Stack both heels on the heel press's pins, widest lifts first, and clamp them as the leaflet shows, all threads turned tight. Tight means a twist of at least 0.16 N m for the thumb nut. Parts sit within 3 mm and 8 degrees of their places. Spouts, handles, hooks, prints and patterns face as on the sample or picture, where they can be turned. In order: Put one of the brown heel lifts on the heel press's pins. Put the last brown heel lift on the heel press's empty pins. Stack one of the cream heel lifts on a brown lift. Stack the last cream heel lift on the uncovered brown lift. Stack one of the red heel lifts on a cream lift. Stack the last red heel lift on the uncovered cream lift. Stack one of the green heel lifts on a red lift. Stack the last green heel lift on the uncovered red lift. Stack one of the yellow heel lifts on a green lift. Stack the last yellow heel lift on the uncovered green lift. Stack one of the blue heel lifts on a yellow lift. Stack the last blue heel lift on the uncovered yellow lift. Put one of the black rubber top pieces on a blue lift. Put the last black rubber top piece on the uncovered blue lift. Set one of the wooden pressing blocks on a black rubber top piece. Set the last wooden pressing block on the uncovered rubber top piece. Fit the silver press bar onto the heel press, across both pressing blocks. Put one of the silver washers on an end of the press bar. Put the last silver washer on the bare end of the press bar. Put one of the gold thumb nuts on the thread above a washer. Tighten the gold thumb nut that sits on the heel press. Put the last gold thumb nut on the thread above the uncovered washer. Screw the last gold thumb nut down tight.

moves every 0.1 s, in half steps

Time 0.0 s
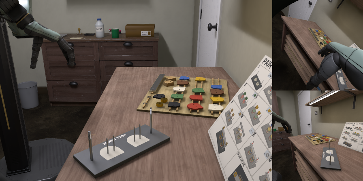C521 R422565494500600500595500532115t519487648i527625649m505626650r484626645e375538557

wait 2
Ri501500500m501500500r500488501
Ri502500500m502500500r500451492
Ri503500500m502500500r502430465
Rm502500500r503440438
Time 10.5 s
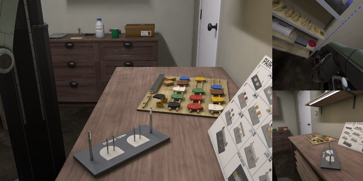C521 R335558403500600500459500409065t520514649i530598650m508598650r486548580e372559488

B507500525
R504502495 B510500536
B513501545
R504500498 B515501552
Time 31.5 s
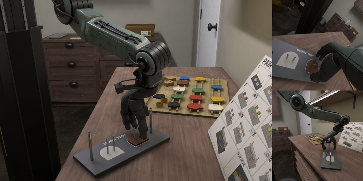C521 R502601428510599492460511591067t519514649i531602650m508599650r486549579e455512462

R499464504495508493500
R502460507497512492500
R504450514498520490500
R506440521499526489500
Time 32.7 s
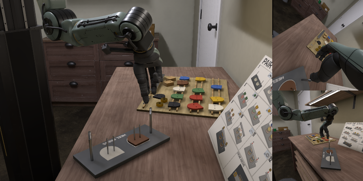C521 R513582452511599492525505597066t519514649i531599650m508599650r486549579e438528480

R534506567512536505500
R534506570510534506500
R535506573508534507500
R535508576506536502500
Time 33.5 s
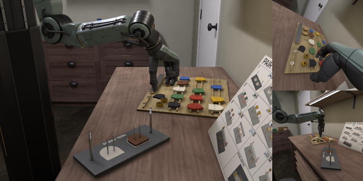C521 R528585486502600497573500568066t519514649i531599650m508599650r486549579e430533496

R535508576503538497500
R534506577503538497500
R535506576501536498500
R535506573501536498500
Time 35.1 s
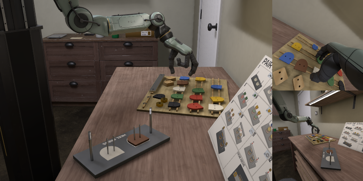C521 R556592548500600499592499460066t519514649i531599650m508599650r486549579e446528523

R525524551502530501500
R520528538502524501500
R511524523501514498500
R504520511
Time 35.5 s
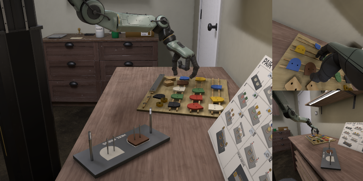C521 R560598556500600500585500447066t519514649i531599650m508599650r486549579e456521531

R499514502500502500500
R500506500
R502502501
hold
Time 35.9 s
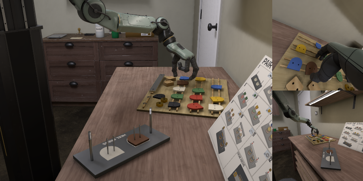C521 R560600556500600500584500446066t519514649i531599650m508599650r486549579e457520532

hold
hold
R498488499t500498500i500501500m500502500
R498476499t500497500i500502500
R498470496500494500500
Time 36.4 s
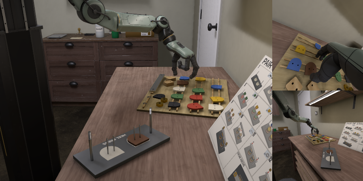C521 R560597556500600500584500446069t519512649i531600650m508600650r486549579e456520532

R497470492500488500500
R493470486500482500500
R492470482500476500500
R490470478500470500500
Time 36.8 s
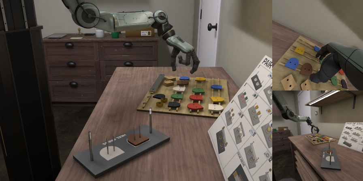C521 R559591554500600500590500456071t519511649i531601650m508601650r486549579e451525527

R490470475500466500500
R490470475500466500500
R490470475500466500500
R490470475500464500500
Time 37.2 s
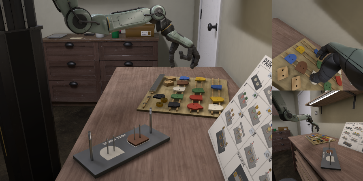C521 R556583548501600500599499484071t519511649i531601650m508601650r486549579e444529520

R490474475500464500500
R490476475502466501500
R490482478502470501500
R493486481500474500500
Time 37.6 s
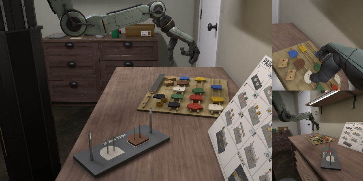C521 R554578543500600500600499510071t519511649i531601650m508601650r486549579e441530515

R495494485500480500500
R495502490500488500500
R497506495499494502500
R500504497499496502500
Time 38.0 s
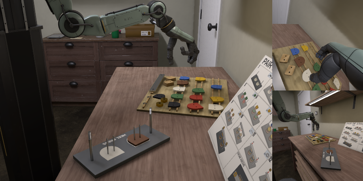C521 R553578540500600500598500521071t519511649i531601650m508601650r486549579e440531514

R501502498
R500502500
hold
hold
B500500503
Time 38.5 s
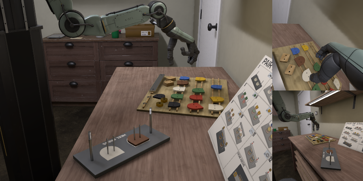C521 R553578540500600500598500522071t519511649i531601650m508601650r486549579e441531513

B500500512
B500500526
R499500502 B500500538
B500500547
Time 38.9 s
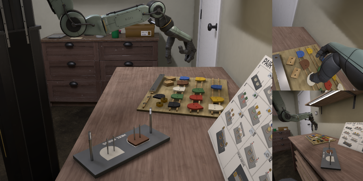C521 R551578551500600500596500529071t519511649i531601650m508601650r486549579e441531517

R500500503 B500500553
R500500503 B500500557
B500500557
B500500553
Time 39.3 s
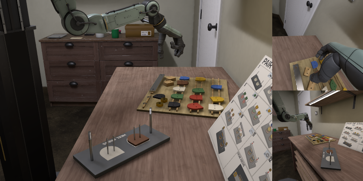C521 R543578579500600500590500545071t519511649i531601650m508601650r486549579e441531526

B500500546
B500500537
R500500497 B500500526
B500500514
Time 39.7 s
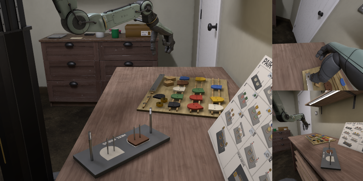C521 R535578597500600500584500555071t519511649i531601650m508601650r486549579e439531532

R501500496
hold
hold
hold
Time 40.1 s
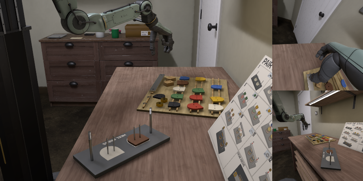C521 R535578597500600500583500555071t519511649i531601650m508601650r486549579e439531532

hold
R502488504
R503474508
R510460516
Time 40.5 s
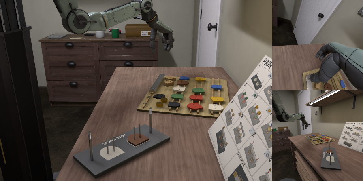C521 R535574598500600500583500555071t519511649i531601650m508601650r486549579e440530532

R513450525
R520436538
R523426547
R527420551
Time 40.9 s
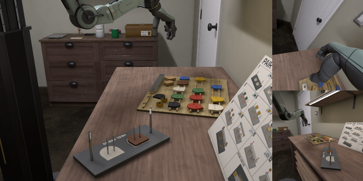C521 R540559607500600500583500555071t519511649i531601650m508601650r486549579e447526539

R526422552
R525426551
R524434545
R520448538
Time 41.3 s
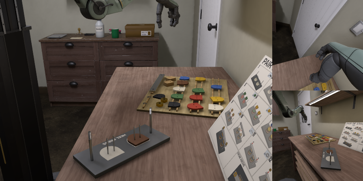C521 R545544618500600500583500555071t519511649i531601650m508601650r486549579e457518549

R515464532
R511482521
R506496511
R503500505
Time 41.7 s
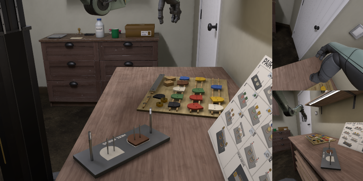C521 R547541622500600500583500555071t519511649i531601650m508601650r486549579e461514553

hold
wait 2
R500502500
R500510500e500510500
R498522499e500524500
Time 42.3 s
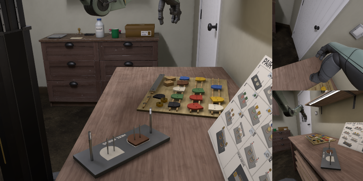C521 R548542622500600500583500555071t519511649i531601650m508601650r486549579e461515553

R498532499e500534500
R500538500e500538500
R500548500e498542499
R500550500e497544497
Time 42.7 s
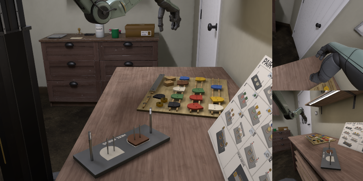C521 R547552622500600500583500555071t519511649i531601650m508601650r486549579e461523553

R500544500e498542499
R500538500e500540500
R500538500e500540500
R500540500e500540500
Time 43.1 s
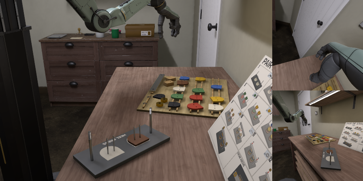C521 R547562622500600500583500555071t519511649i531601650m508601650r486549579e461532553

R500538500e500540500
R500538500e500540500
R500540500e500540500
R500538500e500540500
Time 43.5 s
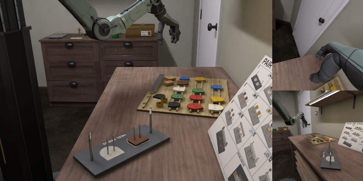C521 R547571622500600500583500555071t519511649i531601650m508601650r486549579e461541553

R500540500e500540500
R500540500e500540500
R500540500e500540500
R500538500e500540500
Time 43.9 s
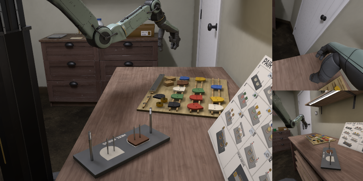C521 R548580622500600500583500555071t519511649i531601650m508601650r486549579e461550553

R500536500e500540500
R498538499e500540500
R501538498e500540500
R501534498e503540500
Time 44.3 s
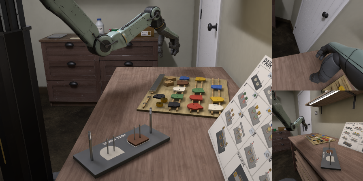C521 R548588622500600500583500555071t519511649i531601650m508601650r486549579e461559553

R500524500e503534503
R500512500
hold
hold
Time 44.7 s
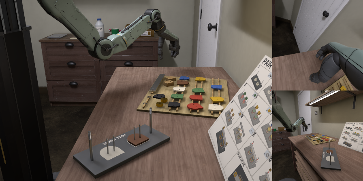C521 R548590622500600500583500555071t519511649i531601650m508601650r486549579e461564553

hold
hold
hold
R500492494500496500500
R499482489500492500500
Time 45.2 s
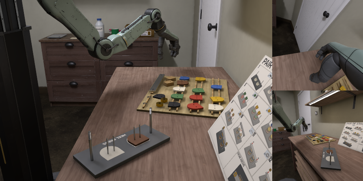C521 R548589622500600500582500557071t519511649i531601650m508601650r486549579e461564553

R503480481500486500500
R507484471500480500500
R507490461502472501500
R508494454502466501500
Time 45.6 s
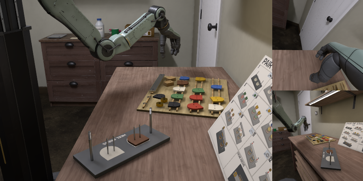C521 R549586615500600500570500571071t519511649i531601650m508601650r486549579e464564549

R509498450500464500500
R508500448500464500500
R508502448499464502500
R509504450499462502500
